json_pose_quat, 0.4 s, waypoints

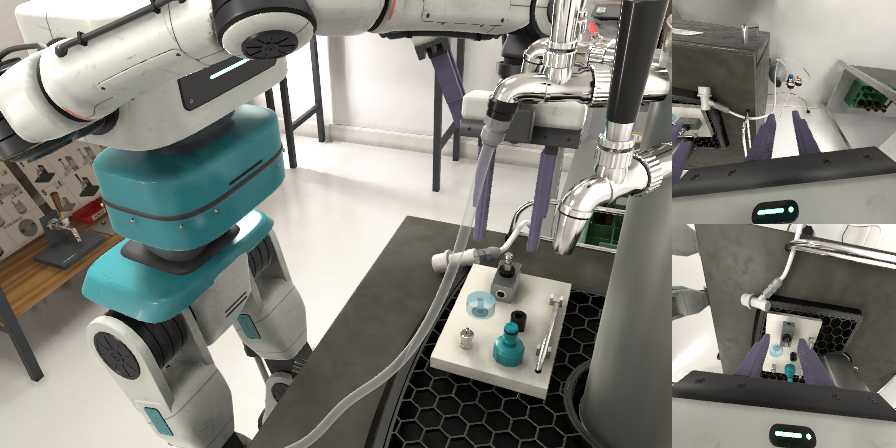R 521 7 1009, 2 -23 -97, 100 7 0, 52. L 381 246 1055, 33 10 -94, -32 95 0, 31. Base. Camera 652 -597 1417, -44 72 -54, 87 48 -7
{"right": {"position": [0.521, 0.007, 1.009], "rotation": [0.084, 0.679, 0.726, -0.077], "gripper": 0.052}, "left": {"position": [0.381, 0.246, 1.055], "rotation": [0.173, -0.158, 0.972, 0.026], "gripper": 0.031}, "base": [0.000, 0.000, 0.000]}

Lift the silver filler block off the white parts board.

{"right": {"position": [0.529, -0.002, 0.969]}, "left": {"position": [0.381, 0.246, 1.056], "rotation": [0.173, -0.157, 0.972, 0.025]}}
